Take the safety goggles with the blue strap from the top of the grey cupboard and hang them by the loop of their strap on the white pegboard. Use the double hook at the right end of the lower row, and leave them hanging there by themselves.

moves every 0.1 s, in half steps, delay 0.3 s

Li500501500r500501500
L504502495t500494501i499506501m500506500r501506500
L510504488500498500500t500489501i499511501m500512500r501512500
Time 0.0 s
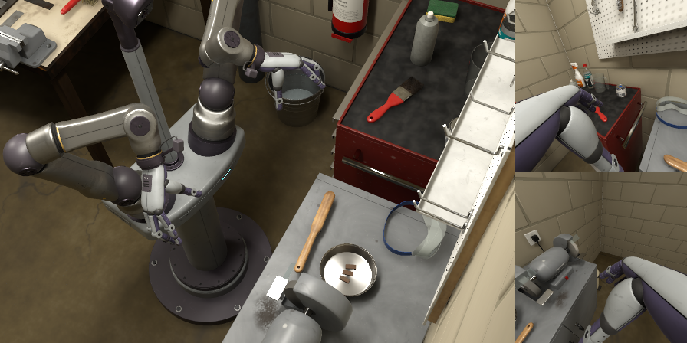C557 R428815419550586492460514409105t516488636i528615637m506616638r482616634 L501814509532590471412517456106t517512636i528385637m505384638r482384634

L519506474t500488501i499513500m500512500r501512500
L529510462498496499500t500488500i499511500m500512500r501512500
L541514446498492496500t500489500i499510500m500512500r501512500
L550518432498490496500t500489500i499512500m500512500r501512500
L553520425498490496500t500488500i499511500m500512500r501512500
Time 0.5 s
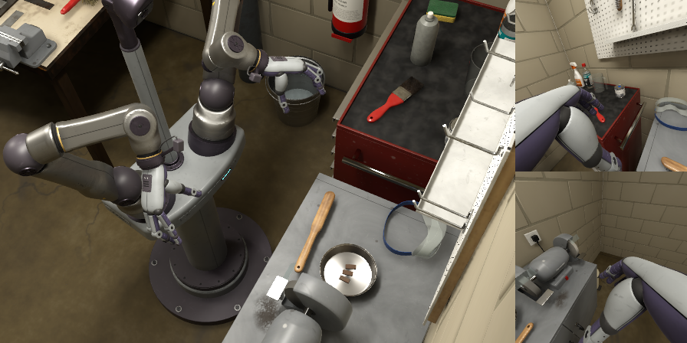C557 R428815419550586492460514409105t516488636i528615637m506616638r482616634 L504815505532590471412517455088t517501637i527398638m506396638r483396634

L556522422498490496500t500489500i499511500m500512500r501512500
L554524421498490496500t500491500i499511500m500511500r501511500
L554526421497490495500t500492500i499505500m500505500r500505500
L553526422498490493500t500498500i500504500m500504500r500503500
L553528419498488493500t500497500
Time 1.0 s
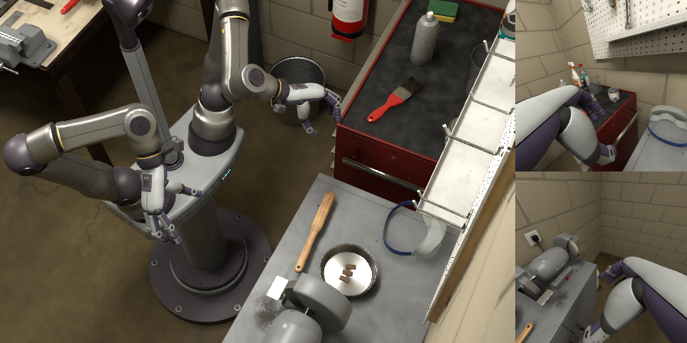C557 R428815419550586492460514409105t516488636i528615637m506616638r482616634 L519820486537589474417519447053t517484637i526414638m505415638r485414634

L550530420497488495500t500498499i500504499
L549532421497488495500t500490498i499507499m500504499
L547534417498488493500t500499500i500500499m500500499
L544536420498488493500i500498500m500499500
L542540420497486495500
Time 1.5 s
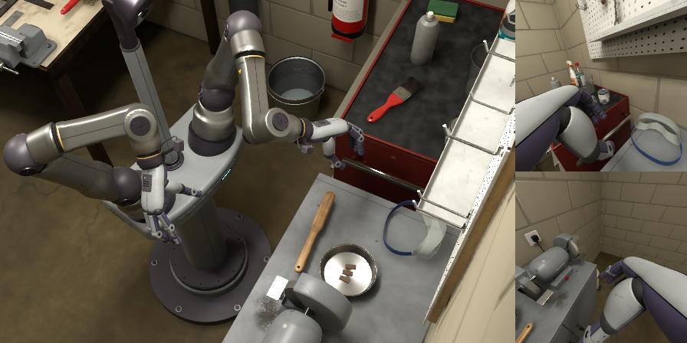C557 R428815419550586492460514409105t516488636i528615637m505616638r482616634 L534828465544587477425521438040t517477637i525421638m505420638r486419634

L540542419497486495500
L536546418498486493500
L535548423496484492500
L530552429496486492500
L528556437498488493500
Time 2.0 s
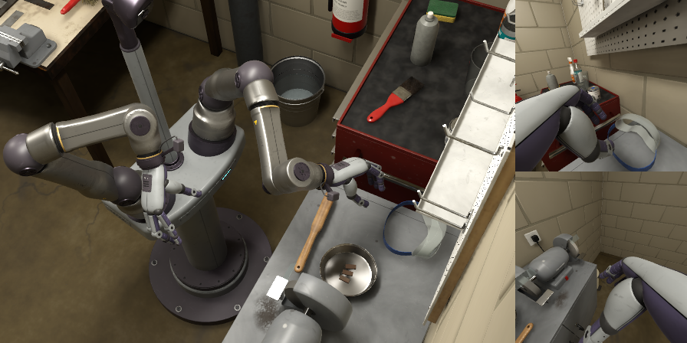C557 R428815419550586492460514409105t516488636i528615637m505616638r482616634 L546838443550584481434523428040t517477637i525421638m506420638r486419634

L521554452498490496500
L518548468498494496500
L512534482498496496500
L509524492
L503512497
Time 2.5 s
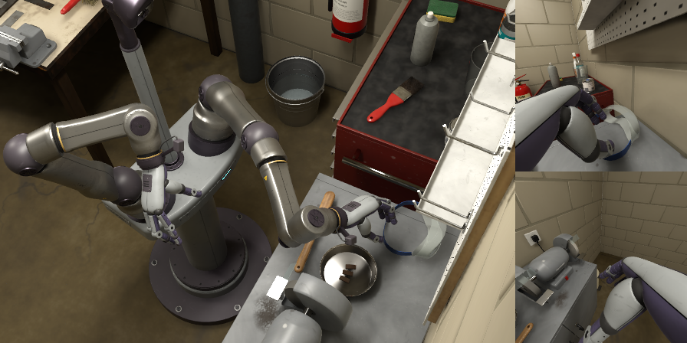C557 R428815419550586492460514409105t516488636i528615637m506616638r482616634 L553853427556582487445525421040t517477637i525421638m506420638r486419634

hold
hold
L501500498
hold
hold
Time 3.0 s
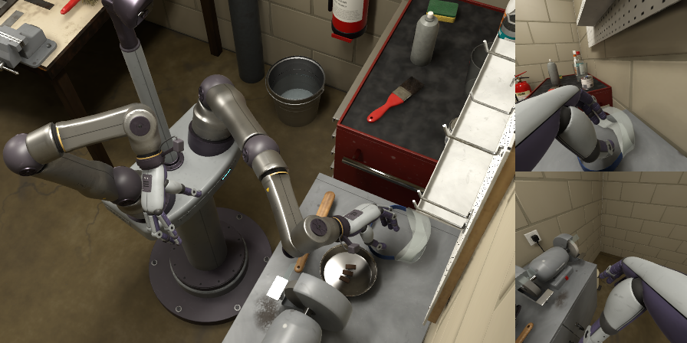C557 R428815419550586492460514409105t516488636i528615637m505616638r482616634 L555858425557581487446525420040t517477637i525421638m505420638r486419634

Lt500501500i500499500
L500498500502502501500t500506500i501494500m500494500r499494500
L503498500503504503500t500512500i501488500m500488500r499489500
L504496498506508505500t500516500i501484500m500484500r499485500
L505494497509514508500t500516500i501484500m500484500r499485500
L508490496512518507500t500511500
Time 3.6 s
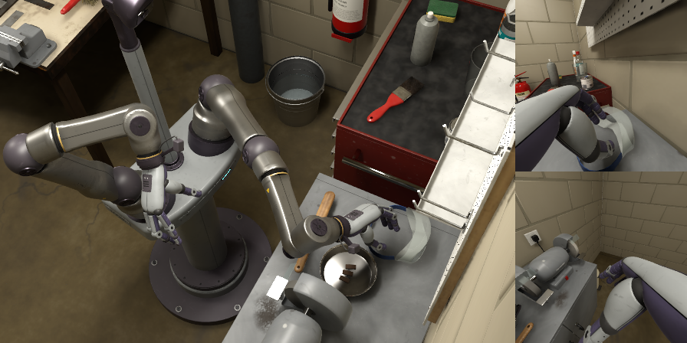C557 R428815419550586492460514409105t516488636i528615637m506616638r482616634 L555858425557581487445526420043t517478637i525419638m506419638r485418634

L509488495514520509500
L511490493515522510500r500498500
L511490493518524510500
L511490493519524508500
L508490494518524507500
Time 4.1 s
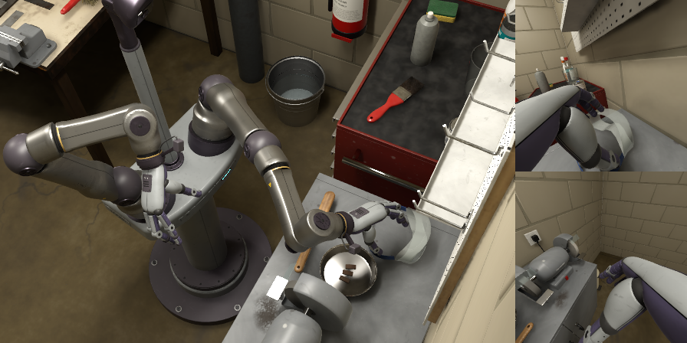C557 R428815419550586492460514409105t516488636i528615637m506616638r482616634 L557856424550586488434529431082t516497637i527400638m506399638r484399634

L508490494518524507500
L509490495518524507500
L508492494521524506500
L507490495519524505500
L505494494519524505500
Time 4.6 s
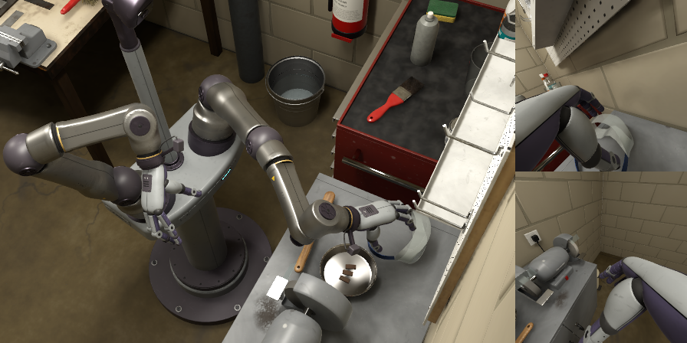C557 R428815419550586492460514409105t516488636i528615637m505616638r482616634 L559853423541591493418533454083t516498637i527399638m506399638r484399634

L508492496520526504500
L508494494522526502500
L508492496522524502500
L508494494520526504500
L507496495522526502500
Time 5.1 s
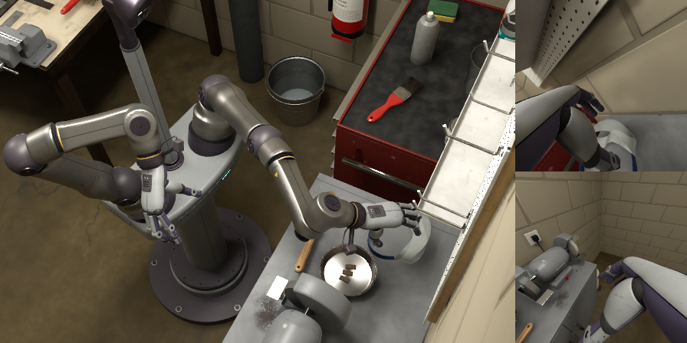C557 R428815419550586492460514409105t516488636i528615637m505616638r482616634 L560851422535594502408535481083t516498637i527399638m505399638r484399634

L507494495521526499500
L505496494521524499500
L507496495521524499500
L506500492523526501500
L507496495523526501500
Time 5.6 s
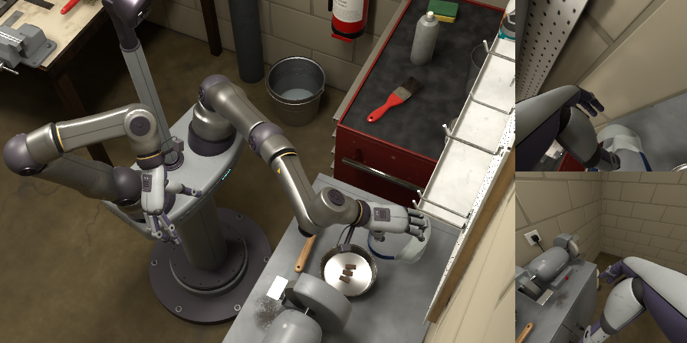C557 R428815419550586492460514409105t516488636i528615637m505616638r482616634 L562850421536592513407534512083t516498637i527399638m505399638r484399634

L505500494523526498500
L507498495524526496500
L507500495524526496500
L505504491523526498500
L506502492521524496500
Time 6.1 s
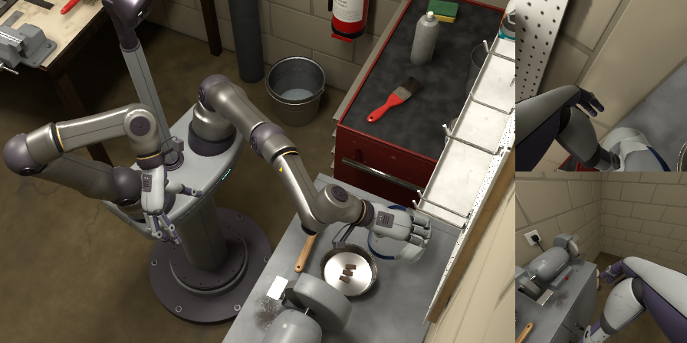C557 R428815419550586492460514409105t516488636i528615637m506616638r482616634 L564849420541588524414529541083t516498637i527399638m505399638r484399634

L508512494521522496500
L508518499517518495500
L508522499510512498500
L507524501507508501500
L507522501504504501500
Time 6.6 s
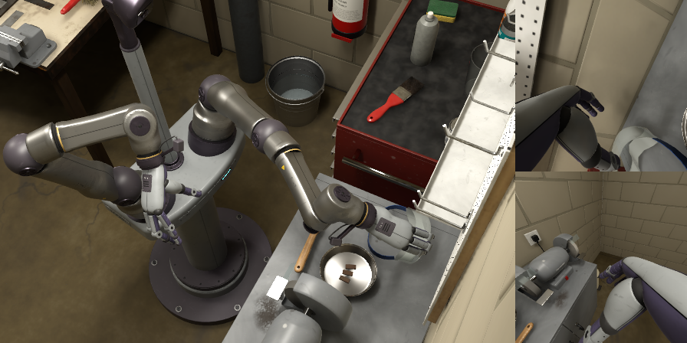C557 R428815419550586492460514409105t516488636i528615637m505616638r482616634 L566850419551580532427520565083t516498637i527399638m506399638r484399634

L505514504
L502508501
hold
hold
hold
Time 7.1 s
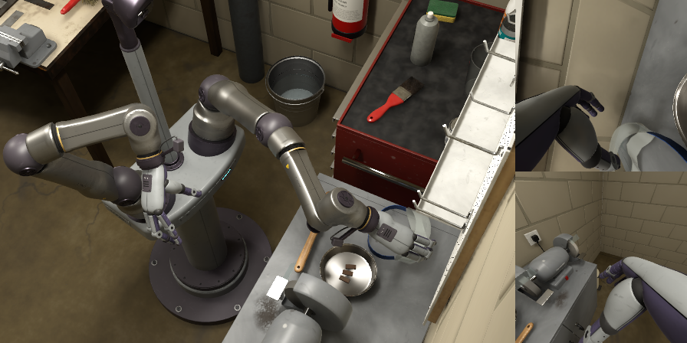C557 R428815419550586492460514409105t516488636i528615637m505616638r482616634 L568855419554577534432517571083t516498637i527399638m506399638r484399634

L503506503498500499500
L507512504
L512520504498500499500
L513530506498500499500
L515536507497500497500
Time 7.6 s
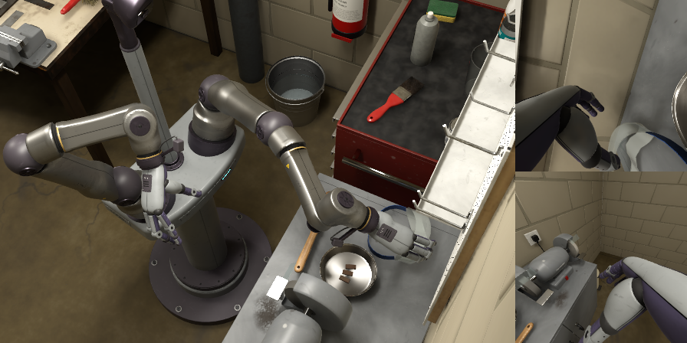C557 R428815419550586492460514409105t516488636i528615637m505616638r482616634 L569856420554578533432517571083t516498637i527399638m506399638r484399634

L515542507t500498500i500504500m500503500r500502500
L513542506t500492500i499510500m500508500r501508500
L509538505t500489500i499513500m500512500r501511500
L506530505t500489500i499513500m500512500r501511500
L506522505t500490500i499512500m500512500r501511500
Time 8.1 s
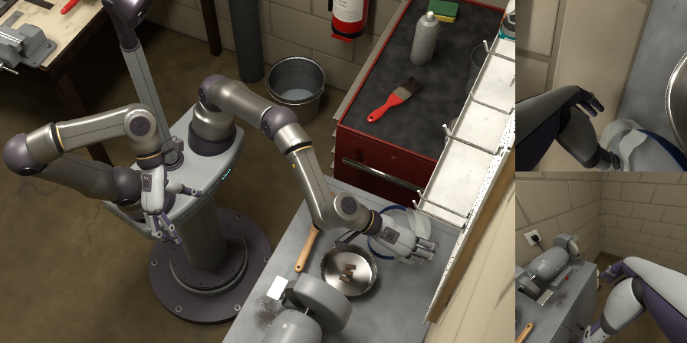C557 R428815419550586492460514409105t516488636i528615637m506616638r482616634 L572864421555577532432520571082t516498637i527400638m506399638r484399634

L504516501t500490500i499512500m500512500r501512500
L504510501t500491500i500505500m500510500r501511500
Lt500490500i500504500m500505500r501506500
Lt500499500i500501500m500500499
Lt501492498i500505499m500502498r500503499
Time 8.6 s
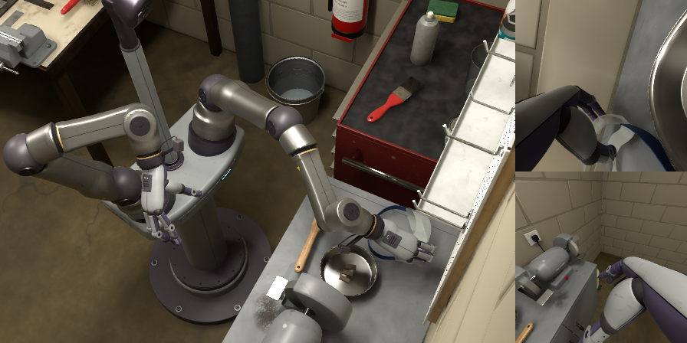C557 R428815419550586492460514409105t516488636i528615637m505616638r482616634 L574872422555577532432519571049t517483637i525419638m505417638r485416634

Lt501486497i499508498m500505498r500504499
Lt501483496i499509498
Lt501482497i499510498m500508499
Lr500504499
Li499510498
Lt501482496
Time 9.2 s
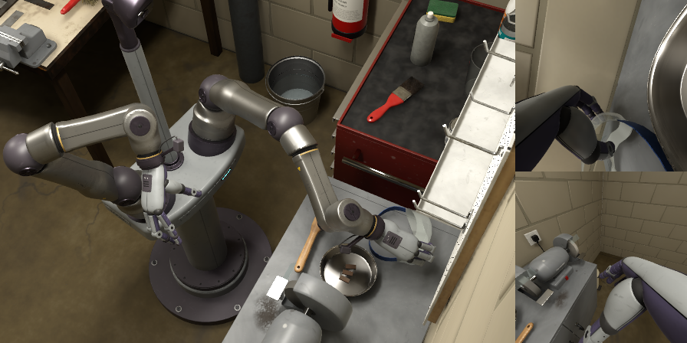C557 R428815419550586492460514409105t516488636i528615637m506616638r482616634 L575872422555577532432519571040t517479637i525423637m506421637r486421634

Rt500502501i500497501m500497500r500497500 Lm500506498
Rt500508501i499492501m500492500r501492500 L500494500
Rt500511501i499489501m500488500r501488500 L500486500
R503500500500496500500t500506500i499489500m500489500r501489500 L500472500
R508500499500492500500t500504500i500498499m500495500r500495500 L497462500500504500500
R516502500500486500500t500504500i500498499m500497500r500497500 L492454501503508500500
R522502502500480500500t500506501i500499500 L487450503507512498500
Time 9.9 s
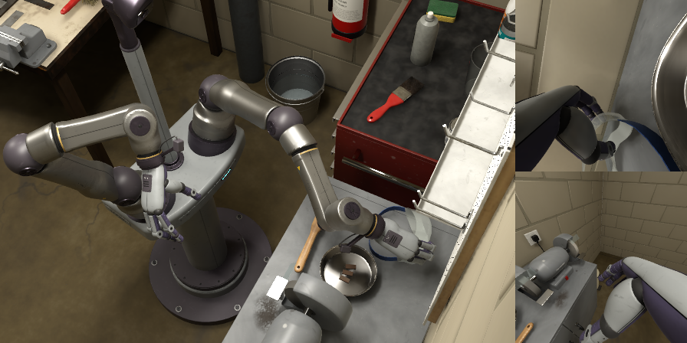C557 R429815419550586492461514409092t517497637i527605639m506606638r483606634 L575870422555577532432519571040t518479637i525424638m506422638r486422634

R529500503500472500500t500515501i499492501m500495500 L481452505509518495500
R536498501500468497500t500503500i500497500m500499500 L478456508511524496500
R538498500497466497500t500509500i500494500m500497500 L474462510514528496500
R537496502494464498500t500493499i500503499m500501500 L471466510515532494500t499482496
R539494503493464496500i500503500m500501500 L471468510515532494500
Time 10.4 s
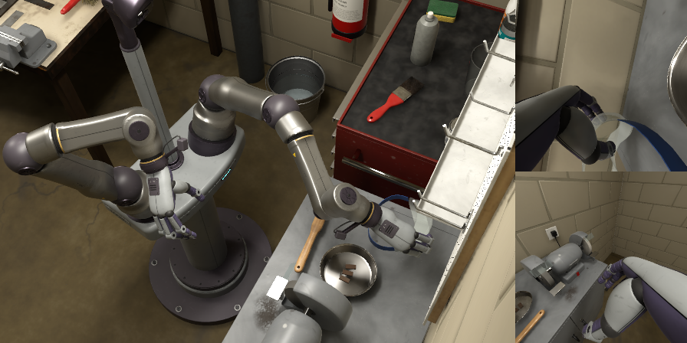C557 R435815420551586502479514403075t517507638i527599639m506600638r484602634 L571858423560574529441517579040t518479637i525424638m506422638r486422634

R539494503491464495500 L470468512514532496500
R537494502488464496500 L471470510514532496500
R536492501487464494500 L471470510515532494500
R536490501487466494500 L471472510517532495500
R534490502485468496500 L473472511514530496500
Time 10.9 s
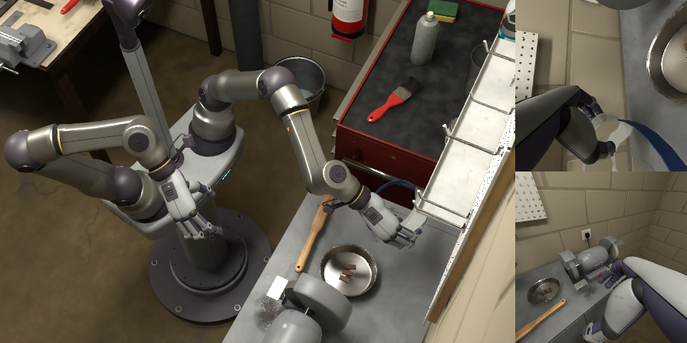C557 R445814421550585514513508401081t517502637i527601638m505601638r484602634 L564848425572567519468508594040t518479637i525424638m505422638r486422634

R534490502484470495500 L473472511514530496500
R532490502482472493500 L473474511515532494500t498482496
R532492502482472493500 L471474510515532494500
R532492502482472493500 L473476511517530495500
R530490501482474493500 L473476511517530495500
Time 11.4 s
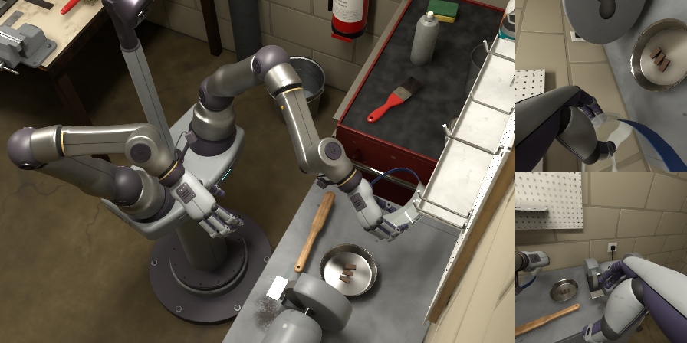C557 R455811422549586517543493410082t517502637i527601638m505601638r484602634 L557840427579561505498494600040t518479637i525424638m505422638r486422634

R530490501479474494500 L474476513515532494500
R532492502479474494500 L474478513515532494500
R532492502479474494500 L473480511518532494500
R532492502478474492500 L473480511518532494500
R532490502476476491500 L473480511515532494500
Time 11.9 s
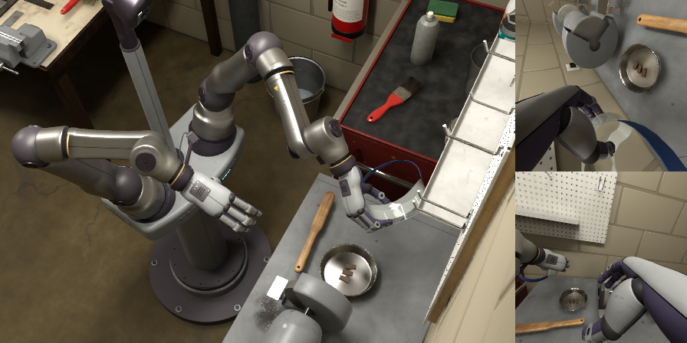C557 R463808422549586514564475427082t517502637i527601638m506601638r484602634 L549833430582557489527480594040t517479637i525424638m506422638r486422634

R530492501476478491500 L473482511515532494500
R530494501476478491500 L474482510517530495500
R530494504476476491500 L474482510517530495500
R532494502475476490500 L474484510515532494500
R532492502475478490500 L476484511515532494500
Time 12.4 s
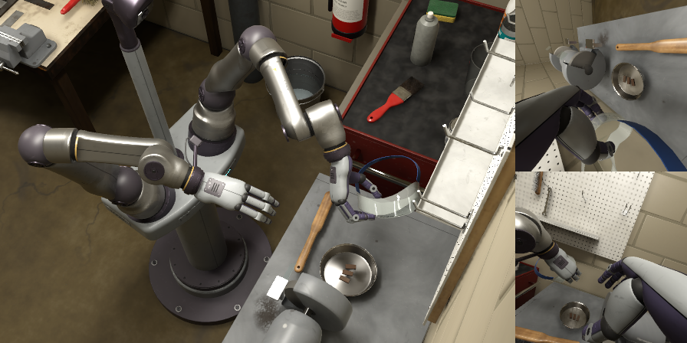C557 R472806423553585507576457451082t517502637i527601638m505601638r484602634 L542828432579554473551465578040t517479637i525424638m505422638r486422634

R529494503476480488500 L476484511515532494500
R530496504476480488500 L474486510515532494500
R530496504473480489500 L474486510515532494500
R532496502474482487500 L477488509516532493500
R530496504474484487500 L477488509516532493500
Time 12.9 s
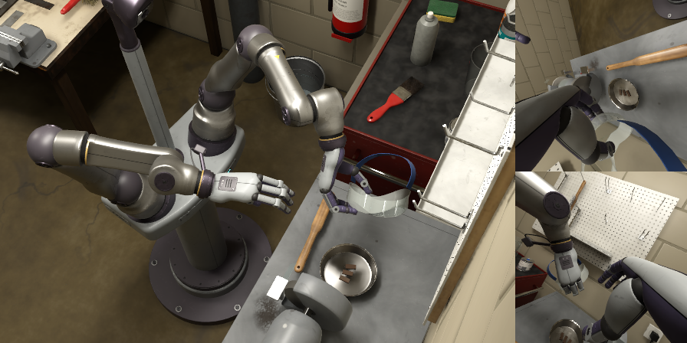C557 R481804423560580500578441480082t517502637i527601638m506601638r484602634 L534823434572555458569452554040t517479637i525424638m506422638r486422634

R530498504474484487500 L477488509517530495500
R532498505474482484500 L477488509515530494500
R529500506474484484500 L475490508515532494500
R528500507476486485500 L477490509515532494500
R526502506479488488500 L477492509515530494500
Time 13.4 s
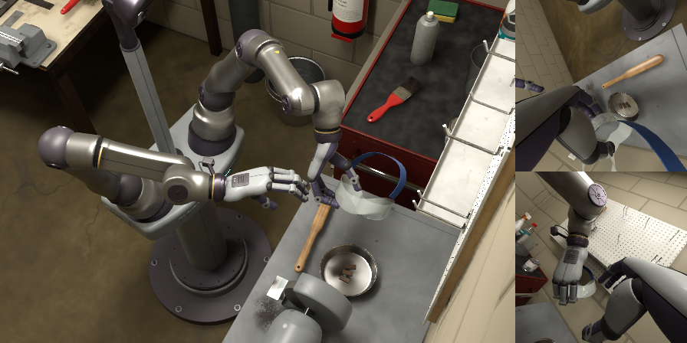C557 R490803424570571491572431510082t517502637i527601638m505601638r484602634 L527820436560558446578441523040t517479637i525424638m506422638r486422634

R522502505482490490500 L477494509515530494500
R513500503488492493500 L478494508515530494500
R510500500492494494500 L478494505515530494500
L481496505512524494500
L485498506510520498500
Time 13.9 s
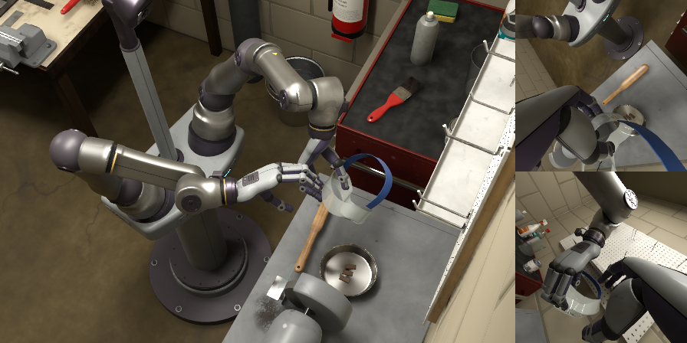C557 R498802426579560487561428532082t517502637i527601638m506601638r484602634 L519818439546564438576436491040t517479637i525424638m505422638r486422634

L491498505507514498500
L494498501504508498500
hold
hold
hold
